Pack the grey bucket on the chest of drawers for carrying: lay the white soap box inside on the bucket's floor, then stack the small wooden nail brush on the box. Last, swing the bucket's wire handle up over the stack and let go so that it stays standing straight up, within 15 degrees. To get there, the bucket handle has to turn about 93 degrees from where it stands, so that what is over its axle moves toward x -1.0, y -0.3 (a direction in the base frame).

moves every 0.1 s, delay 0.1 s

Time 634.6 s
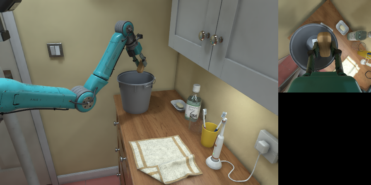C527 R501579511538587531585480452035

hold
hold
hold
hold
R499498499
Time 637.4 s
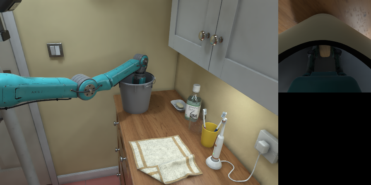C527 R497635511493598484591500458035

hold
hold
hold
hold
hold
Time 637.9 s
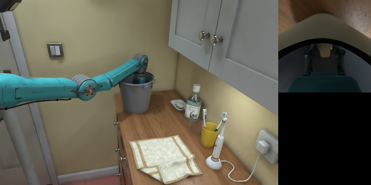C527 R497635511493598484591500458051

hold
hold
R500483501
R503465503
R506454506501500499500
R508451508
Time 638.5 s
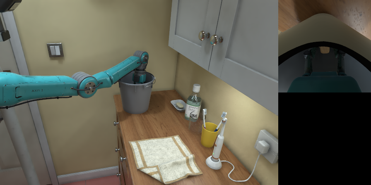C527 R497628512493598484591500458051

R508453508502499500500
R507458507502497500500
R504467503503492501500
R501472500506487503510
R501479498507484504500
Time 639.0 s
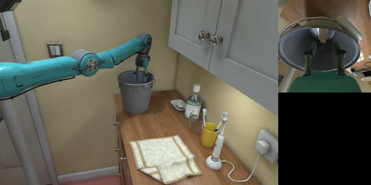C527 R502605516493599487593501464051

R500482499507484504519
R500483499506484504500
R501482498506484504518
R501481499506484503500
R501482499507484503511
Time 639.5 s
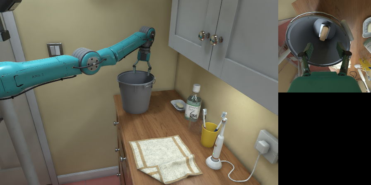C527 R503595516488599496599512495077

R502483499508484502500
R505483498509484500507
R508488499509485499500
R510493499509486498500
R510500499509486498500
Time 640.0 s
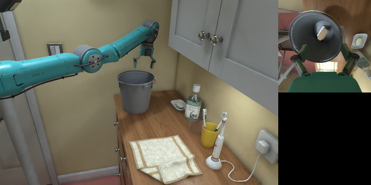C527 R506587517485599507596512527093

R511509498508486499500
R508513499506489500500
R504514499505493500500
R502509499503496499500
hold
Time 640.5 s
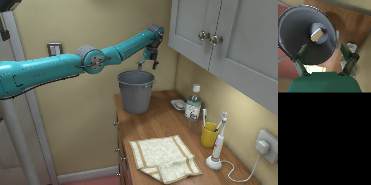C527 R510592517484597517587506549093

hold
R498499498
hold
hold
R499498499
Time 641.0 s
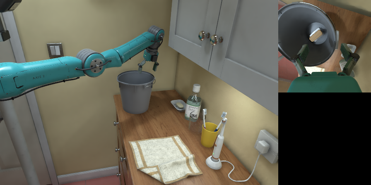C527 R511593517484597517586505550093

hold
hold
R500508502
R501518506502499499500
R500525505
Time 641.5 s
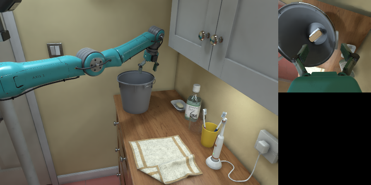C527 R511595518484597517586505550094

R500528503502500499500
R499525501
R498520499
R496513497500500501500
R494508496499500502500
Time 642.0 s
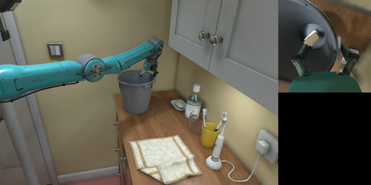C527 R512609520485597519586503551094

R495501496
R495497496
R495491497
R495485497
R495477497503500502500
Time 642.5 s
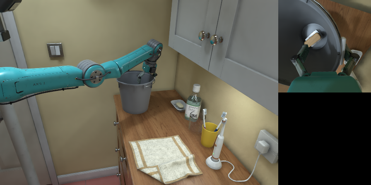C527 R509610518483597519586505551094

R494473496508500503500
R493470496513500503500
R490469496517500503500
R486468494519500502500
R483469491519499502487
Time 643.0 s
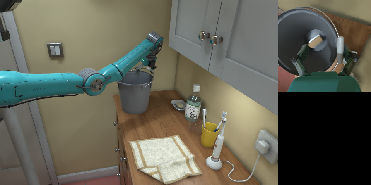C527 R506596517480591536586499551094

R480472488519498504500
R479474487518498506460
R482477488515498506500
R486479490512498506460
R489485493508498505467
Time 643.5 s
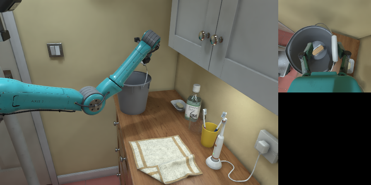C527 R496581512474573563586488550061

R490490495506498504480
R491494496505499503500
R492496496503500502500
R495498497
R498498498501499501500
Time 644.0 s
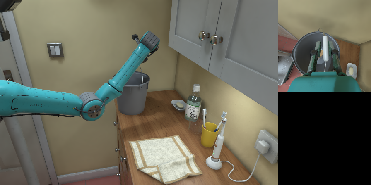C527 R492577509468565570586488550021

hold
R499498499500500500500
R498498499
R493497496
R489496493
